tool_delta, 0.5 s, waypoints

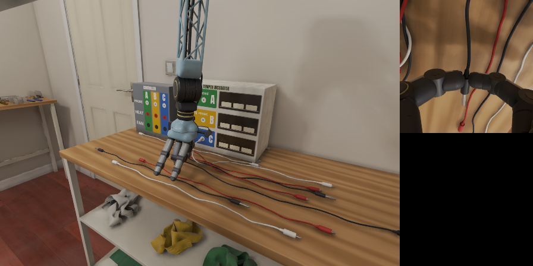R -58 359 675, -6 100 2, -38 -1 -93, 4, tips 0 -15 156, 30 124 158, 0 12 158, -30 126 156. Camera 1222, 1 33 94, 100 -3 0

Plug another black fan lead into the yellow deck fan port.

R470464426491496569496t500519488i500504496m500470479r500500500
